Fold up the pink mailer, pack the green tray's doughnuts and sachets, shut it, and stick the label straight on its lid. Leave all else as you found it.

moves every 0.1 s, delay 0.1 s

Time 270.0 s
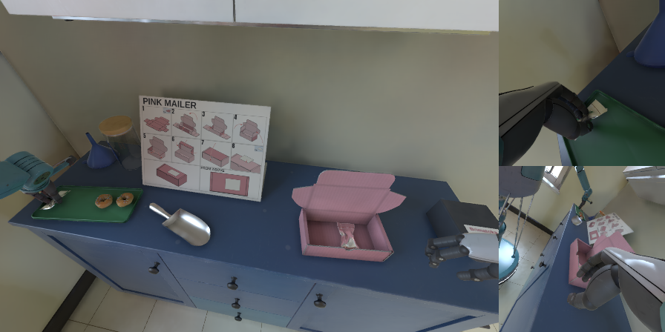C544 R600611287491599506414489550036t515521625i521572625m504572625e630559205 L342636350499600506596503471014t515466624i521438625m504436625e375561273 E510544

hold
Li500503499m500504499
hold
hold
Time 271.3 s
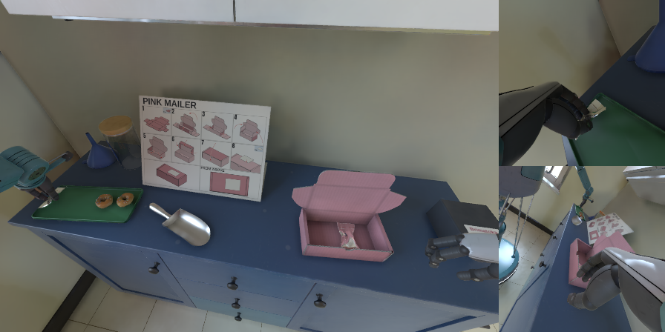C544 R600611287491599506414489550036t515521625i521572625m504572625e630559205 L342630350499600506596503471010t516465624i521440625m504438625e373557271 E510544

L500478497t500495499
L499485498m500504499
hold
Lt500495499i499503499
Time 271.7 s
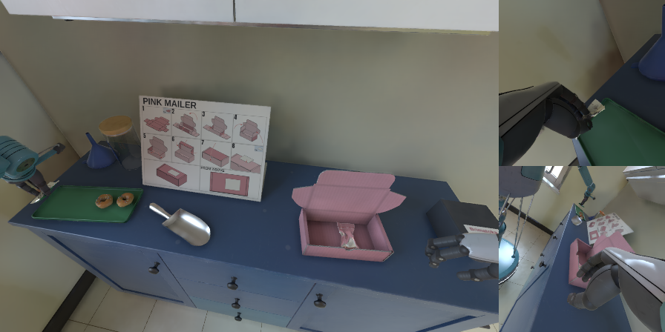C544 R600611287491599506414489550036t515521625i521572625m504572625e630559205 L342624349499600506596502471008t516464624i521441625m504440625e372554269 E510544

Lt500496499
Lt500498499i500502499
Lt500499500i500501500m501502500
hold
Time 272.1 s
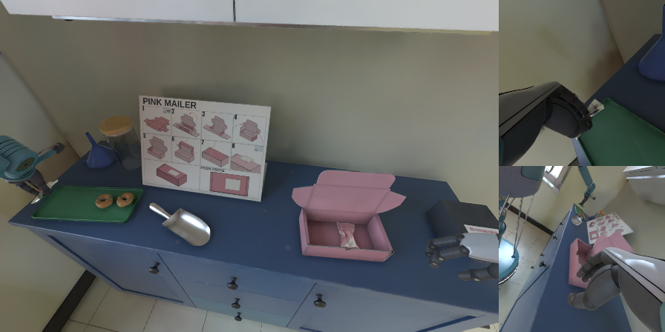C544 R600611287491599506414489550036t515521625i521572625m504572625e630559205 L342624349499600506596502471009t516464624i521441625m504440625e372554269 E510544

Lt500499500
Lt500499500i500501500
hold
L507498498499503500500
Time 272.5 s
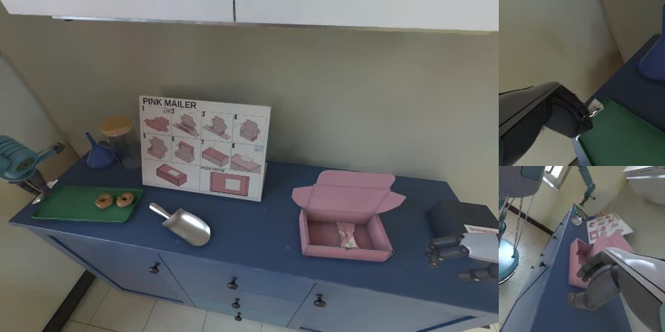C544 R600611287491599506414489550036t515521625i521572625m504572625e630559205 L342624349499600506596502471010t516465624i521441625m504440626e372554269 E510544

L523493494499510501500
L536488490499517501500t500499500
L541486488498520500500
L543487489497521500500
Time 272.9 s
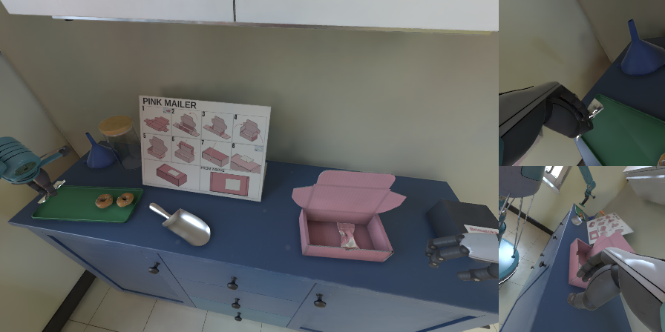C544 R600611287491599506414489550036t515521625i521572625m504572625e630559205 L357619345499600504586503449011t516466625i521441625m505440626e368548262 E510544

L545488489497522501500
L549490488498523501500
L555492486498526501500
L561495485498529502500
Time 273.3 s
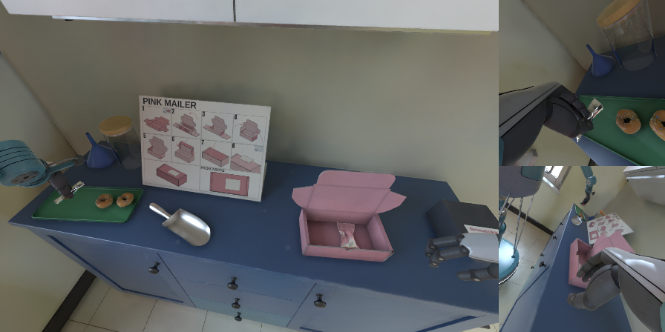C544 R600611287491599506414489550036t515521625i521572625m504572625e630559205 L379615339497600502562503421011t516466625i521441625m505440626e366543257 E510544

L563496485498531503500
L563496485498531503500
L564495486498530502500
L564496486499530502500
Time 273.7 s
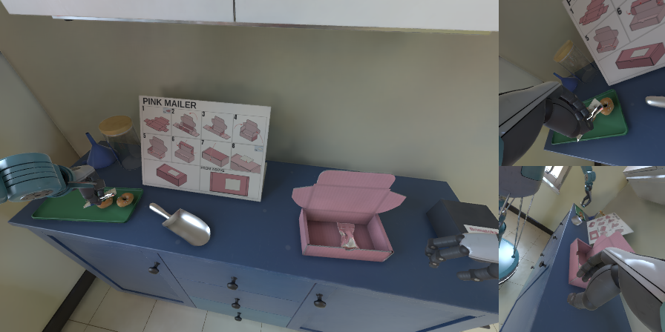C544 R600611287491599506414489550036t515521625i521572625m504572625e630559205 L403613334493600501526503404011t516466625i521441625m505440626e366543257 E510544

L563497486500530503500
L563498487500530503500
L564499488500530502500e509519521
L564500489501530502500
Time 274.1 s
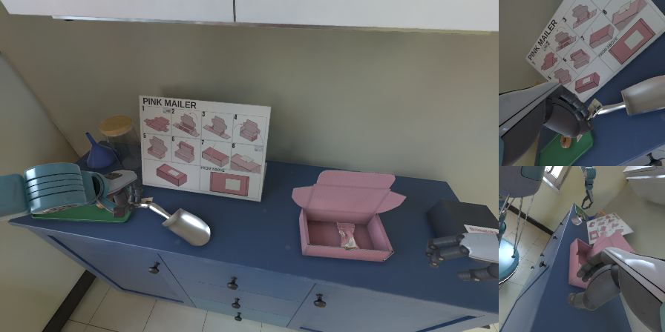C544 R600611287491599506414489550036t515521625i521572625m504572625e630559205 L430612328490599505482503402011t516466625i521441625m505440626e369550263 E510544

L564499489501530502500
L564500488501530502500
L564500489501531502500
L563500489501531502500
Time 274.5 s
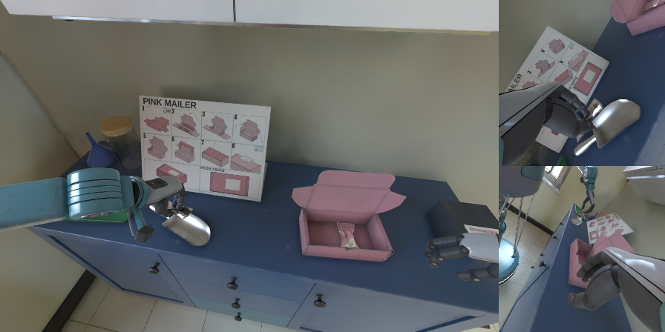C544 R600611287491599506414489550036t515521625i521572625m504572625e630559205 L461612323490599512436503423011t516466625i521441625m505440626e378561276 E510544

L563499491502530502500e534519535
L564499493503529501500e538516535
L564499494503529501500e541513534
L563499495503529500500
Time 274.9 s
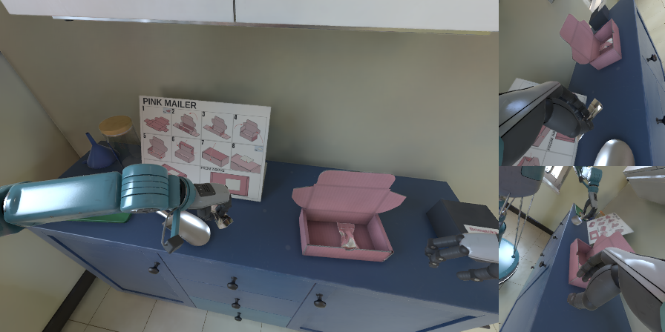C544 R600611287491599506414489550036t515521625i521572625m504572625e630559205 L485612320494598519412504452011t516466625i521441625m505440626e394569291 E510544

L563499495502529500500
L563500495502529500500
L564499495503529500500
L563500496503525500500
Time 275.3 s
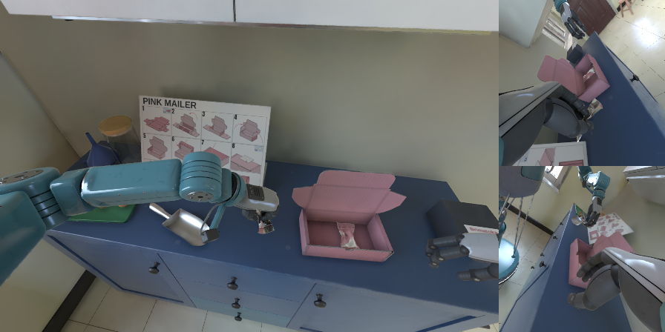C544 R600611287491599505414489550036t515521625i521572625m504572625e630558205 L512611318502597523400504494011t516466625i521441625m505440626e415570303 E510544

L563501499502515500500
L564503501502507499500e561499509
L565504502502502499500
L558509503
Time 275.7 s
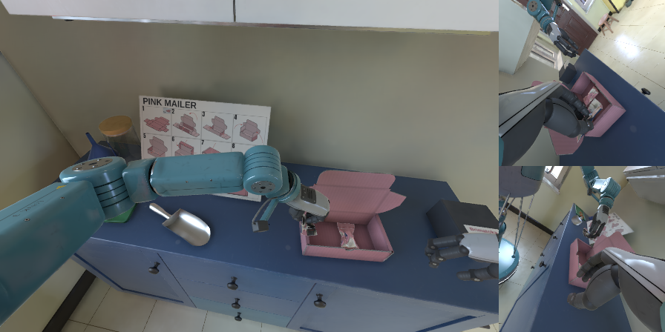C544 R600611287491599505414489550036t515521625i521572625m504572625e630558205 L540613318506597525400504509011t516466625i521441625m505440626e442570307 E510544

L543522502
L526535501
L511541501
L502540500
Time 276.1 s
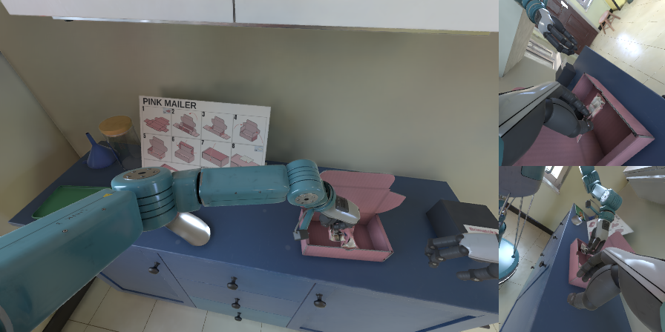C544 R600611287491599506414489550036t515521625i521572625m504572625e630559205 L553625318506597525400504509011t516466625i521441625m505440626e455575303 E510544

L499533500
L499522500
L500511500
hold
